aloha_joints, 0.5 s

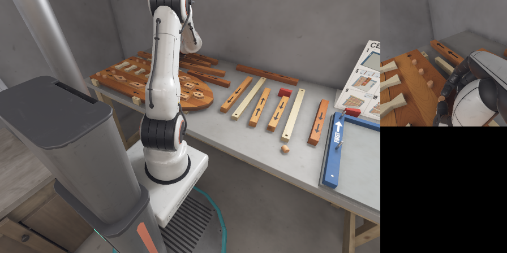R joints -23 25 103 58 51 -68, 537 436 904, -41 49 -77, 76 64 0, 1, tips 24 49 155, 26 80 158, 9 63 93, -14 60 83, -31 58 75. Torso joints 421. Base. Camera -234 -299 1409, 60 41 -69, 55 -83 -1
[-0.409, 0.436, 1.796, 1.015, 0.894, -1.191, 0.01, 0.024, 0.049, 0.155, 0.026, 0.080, 0.158, 0.009, 0.063, 0.093, -0.014, 0.060, 0.083, -0.031, 0.058, 0.075, 0.421, 0.000, 0.000, 0.000]

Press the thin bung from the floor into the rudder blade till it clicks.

[-0.409, 0.437, 1.796, 1.015, 0.893, -1.192, 0.00, 0.024, 0.053, 0.153, 0.026, 0.075, 0.155, 0.009, 0.063, 0.092, -0.014, 0.060, 0.082, -0.030, 0.058, 0.075, 0.421, 0.000, 0.000, 0.000]
